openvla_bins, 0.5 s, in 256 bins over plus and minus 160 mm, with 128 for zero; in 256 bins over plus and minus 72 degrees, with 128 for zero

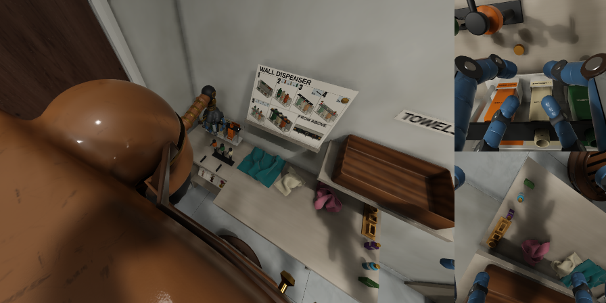R 642 347 336, 0 60 80, -70 -57 42, 195, tips 0 -110 179, 109 0 179, 0 109 179, -109 0 179. L -81 -154 1072, 8 62 78, -99 12 1, 53, tips 0 36 179, 36 -1 179, 0 -36 179, -36 0 179. Base. Head 45 53. Camera 946, 0 -60 -80

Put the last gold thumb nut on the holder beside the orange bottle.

128 128 128 128 128 128 255 128 128 128 128 128 128 128 128 128 128 128 128 135 157 161 126 121 119 69 128 128 128 128 128 128 128 128 128 128 128 128 128 128 128 128 128
